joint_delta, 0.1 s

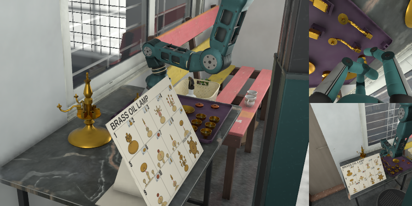R joints 28 6 89 -7 -113 -18, 392 -163 71, 35 -8 -93, 91 -18 36, 27, tips 0 30 106, 16 9 152, -15 9 152. Torso joints 743. Base. Camera 201 1290 718, 10 -91 -40, -99 -12 3

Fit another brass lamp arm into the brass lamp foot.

R516491504522507535499t500500500i499500499m499500500 B500500500
